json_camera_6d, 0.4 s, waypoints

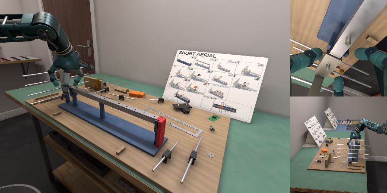R -336 -43 600, -33 80 50, -56 26 -79, 62, tips 0 -39 153, 34 20 152, -34 20 152. Base. Camera 315, 5 -92 -38
{"arm": {"position": [-0.336, -0.043, 0.600], "rotation": [0.763, 0.536, -0.363, -0.558, 0.261, -0.788], "gripper": 0.062, "thumb": [0.000, -0.039, 0.153], "index": [0.034, 0.020, 0.152], "middle": [-0.034, 0.020, 0.152]}, "base": [0.000, 0.000, 0.000]}

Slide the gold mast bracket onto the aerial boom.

{"arm": {"position": [-0.327, -0.106, 0.586], "rotation": [0.766, 0.522, -0.375, -0.558, 0.252, -0.790], "gripper": 0.064, "thumb": [0.000, -0.040, 0.153], "index": [0.035, 0.021, 0.153], "middle": [-0.034, 0.020, 0.152]}, "base": [0.000, 0.000, -0.001]}
